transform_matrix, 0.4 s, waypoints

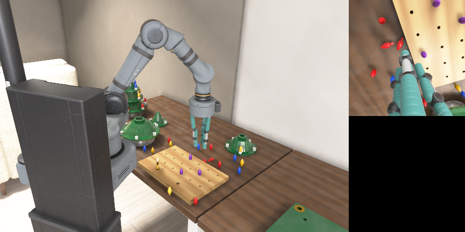R 384 -258 91, 0 -2 -100, -100 6 0, 29. Base. Camera -592 -503 664, 85 32 -41, 36 -93 1
matrix: -0.057 -0.998 0.003 0.384 -0.998 0.057 -0.022 -0.258 0.022 -0.004 -1.000 0.091; gripper: 0.029
base: 0.000 0.000 0.000

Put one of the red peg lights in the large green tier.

matrix: -0.232 -0.973 0.002 0.361 -0.973 0.232 -0.003 -0.352 0.002 -0.003 -1.000 0.056
